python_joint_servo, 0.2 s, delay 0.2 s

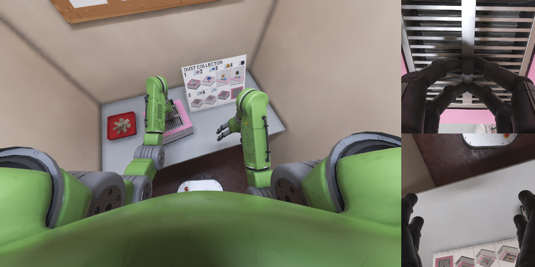R joints -5 -56 88 86 105 165 20, 347 -175 1032, 0 0 -100, 0 100 0, 126, tips 18 -74 147, 18 74 147, -18 74 147, -18 -74 147. L joints -4 7 31 72 124 142 -31, 530 169 928, 0 0 -100, 93 36 0, 15, tips 19 15 147, 18 -17 146, -18 -6 146, -18 6 145. Torso joints 802. Base. Camera 92 -3 1626, 41 -2 -91, -5 -100 0
right.servo_j([-0.084, -0.978, 1.540, 1.503, 1.828, 2.880, 0.342])
right.gripper.move(0.126)
right.move_thumb(0.018, -0.074, 0.147)
right.move_index(0.018, 0.074, 0.147)
right.move_middle(-0.018, 0.074, 0.147)
right.move_ring(-0.018, -0.074, 0.147)
left.servo_j([-0.066, 0.119, 0.538, 1.261, 2.171, 2.478, -0.537])
left.gripper.move(0.015)
left.move_thumb(0.019, 0.015, 0.147)
left.move_index(0.018, -0.017, 0.146)
left.move_middle(-0.018, -0.006, 0.146)
left.move_ring(-0.018, 0.006, 0.145)
torso.move(0.802)
base.move(0.000, 0.000, 0.000)

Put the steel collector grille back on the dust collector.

right.servo_j([-0.084, -0.977, 1.540, 1.502, 1.828, 2.880, 0.342])
left.servo_j([-0.065, 0.120, 0.535, 1.261, 2.174, 2.475, -0.534])
left.gripper.move(0.039)
left.move_thumb(0.019, 0.030, 0.145)
left.move_index(0.018, -0.031, 0.146)
left.move_middle(-0.018, -0.028, 0.146)
left.move_ring(-0.018, 0.024, 0.146)
